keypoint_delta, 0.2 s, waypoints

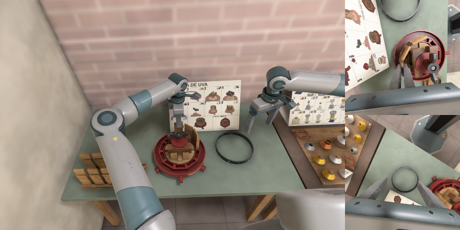R 358 676 575, 0 100 0, -93 0 -38, 108. L -3 739 658, 0 100 0, 2 0 -100, 9. Base. Camera 925, -3 71 70, 100 5 0

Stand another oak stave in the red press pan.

R500499500 L500508500500499508500499490 B500500500
